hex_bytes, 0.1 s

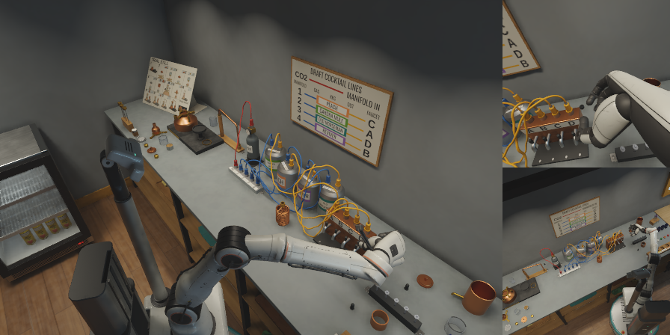R 394 1004 838, -14 68 72, 96 -7 26, 18, tips 24 39 154, 24 95 156, 9 61 105, -14 57 92, -30 56 84. Base. Camera 2029, -4 61 79, 100 6 0

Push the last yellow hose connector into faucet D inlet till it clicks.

7D870A757800800800DE8800800800800800800800800800800800800800800800800800800
